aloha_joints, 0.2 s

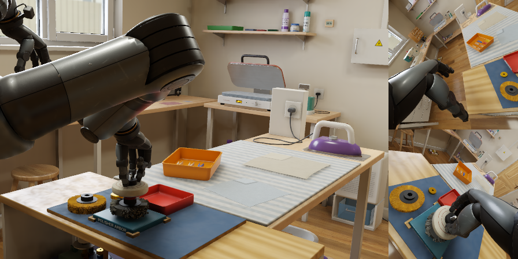R joints 114 84 -123 126 61 -46 78, 581 -227 962, -1 0 -100, 100 -2 -1, 31, tips 17 23 123, 26 71 125, 6 70 124, -13 40 67. L joints 90 51 -50 99 69 -98 62, 616 74 1193, 0 0 -100, -100 0 0, 96, tips 17 13 122, 29 -106 123, 6 -107 125, -18 -107 121. Torso joints 591. Camera -351 -669 1291, 94 29 -19, 30 -95 4
[1.567, 0.892, -0.871, 1.735, 1.208, -1.713, 1.080, 1.00, 0.017, 0.013, 0.122, 0.029, -0.106, 0.123, 0.006, -0.107, 0.125, -0.018, -0.107, 0.121, 1.994, 1.471, -2.154, 2.194, 1.062, -0.805, 1.365, 0.32, 0.017, 0.023, 0.123, 0.026, 0.071, 0.125, 0.006, 0.070, 0.124, -0.013, 0.040, 0.067, 0.591]

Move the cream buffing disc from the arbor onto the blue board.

[1.567, 0.891, -0.871, 1.733, 1.207, -1.712, 1.079, 1.00, 0.017, 0.013, 0.122, 0.029, -0.106, 0.123, 0.006, -0.107, 0.125, -0.018, -0.107, 0.121, 1.993, 1.473, -2.155, 2.193, 1.063, -0.805, 1.363, 0.19, 0.018, 0.036, 0.121, 0.026, 0.066, 0.124, 0.006, 0.065, 0.123, -0.013, 0.040, 0.064, 0.591]
